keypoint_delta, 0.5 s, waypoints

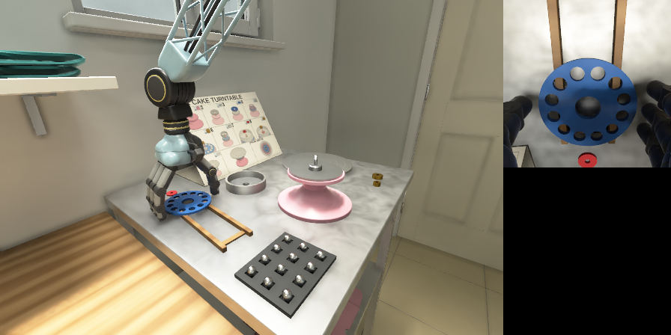R -183 285 548, 0 100 0, -78 0 -63, 138, tips 0 -81 177, 30 80 178, 0 80 178, -30 80 178. Base. Camera 315, -2 35 93, 100 4 0

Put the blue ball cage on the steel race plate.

R500504500494499496504499504t500504500i500496500m500498500r500498500 B500500500
